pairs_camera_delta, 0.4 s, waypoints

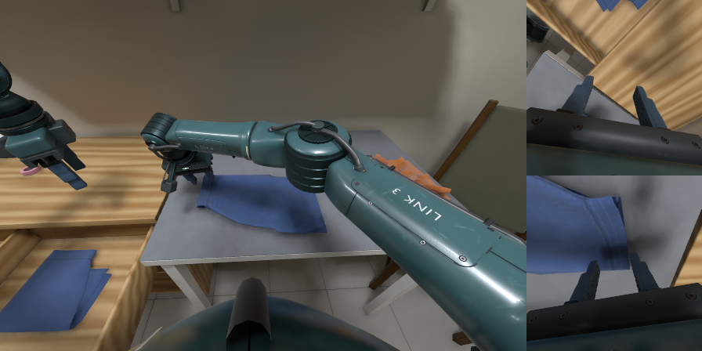R -180 10 556, 10 46 88, -99 13 4, 46. L -411 -4 409, -1 68 73, -58 -60 55, 60. Base. Head -3 41. Camera 608, 0 -75 -66

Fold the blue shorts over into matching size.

R: position x=-5 y=+28 z=+31 rotation rx=+8.3 ry=-1.0 rz=-0.4 | L: position x=+0 y=+0 z=-1 | base forward=+0 left=+0 turn_left=+0.0
